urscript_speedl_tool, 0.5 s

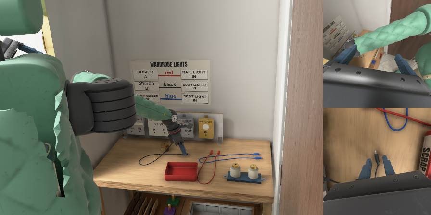R 55 866 1566, 31 95 1, 6 0 -100, 32. L -459 249 1139, 85 50 16, 0 32 -95, 110. Base. Camera 893, -3 36 93, 100 7 0

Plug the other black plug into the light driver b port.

speedl(in_tool([-0.005, 0.000, 0.015, 0.00, 0.00, 0.00]), a=5) # right
rq_move(181) # right
speedl(in_tool([0.000, 0.000, -0.001, 0.00, 0.00, 0.00]), a=5) # left
rq_move(0) # left
set_base([0.000, 0.000, 0.000])
